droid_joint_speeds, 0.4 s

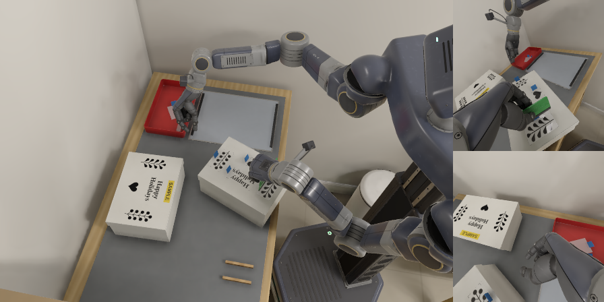R joints 68 77 -86 61 101 -69 27, 542 -402 168, -16 65 -74, 82 -32 -46, 8, tips 15 31 125, 15 63 126, 7 43 74, -10 40 66, -22 40 59. L joints -61 31 20 104 9 -98 -2, 335 -161 199, -21 -16 -96, -62 78 0, 1, tips 15 -38 124, 21 -54 124, 4 -54 125, -12 -53 120, -27 -53 109. Torso joints 675. Base. Camera 587 380 1209, -12 -53 -84, -98 21 1

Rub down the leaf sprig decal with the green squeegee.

[0.00, 0.00, 0.00, 0.00, 0.00, 0.00, 0.00, 0.91, 0.000, 0.000, 0.000, 0.000, 0.000, 0.000, 0.000, 0.000, 0.000, 0.000, 0.000, 0.000, 0.000, 0.000, 0.000, 0.00, -0.12, 0.01, -0.05, 0.01, 0.14, 0.00, 1.00, 0.000, 0.000, 0.000, 0.000, 0.000, 0.000, 0.000, 0.000, 0.000, 0.000, 0.000, 0.000, 0.000, 0.000, 0.000, 0.000, 0.000, 0.000, 0.000]
